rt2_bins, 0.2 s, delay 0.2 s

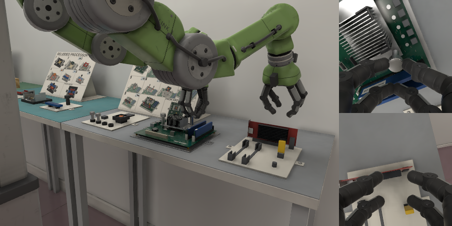R 569 -337 1020, 42 -7 -90, -17 -99 0, 30, tips 18 -23 147, 18 23 147, -18 23 147, -18 -23 147. L 556 -46 957, -4 -6 -100, 88 -48 0, 13, tips 18 14 146, 18 -15 146, -18 -7 146, -18 3 146. Base. Camera -232 -488 1192, 79 56 -25, 58 -82 1

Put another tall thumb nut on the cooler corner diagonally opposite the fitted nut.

0 128 128 128 128 128 128 195 128 128 128 128 128 128 128 128 128 128 128 128 126 134 128 128 129 38 255 128 128 128 128 128 128 128 128 128 128 128 128 128 128 128
